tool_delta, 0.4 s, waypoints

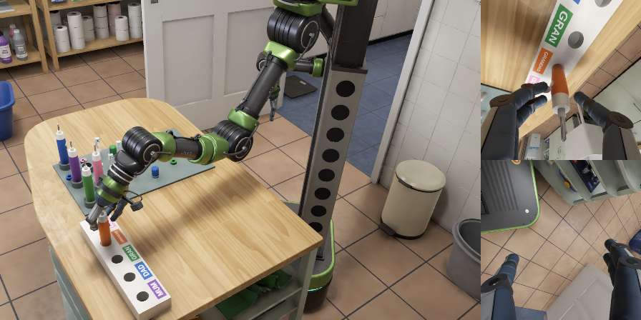R 140 1047 1794, -36 93 4, -92 -37 11, 126, tips 0 -75 146, 12 74 147, -12 74 147. L -297 861 884, -31 95 6, -48 -10 -87, 40, tips 0 29 145, 12 -28 147, -12 -28 147. Base. Camera 1806, 4 59 81, 100 -6 0

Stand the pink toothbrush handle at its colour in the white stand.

R500500500i500500500m500500500 L455482444502504500500t500500500i500500499m500500500 B500500500
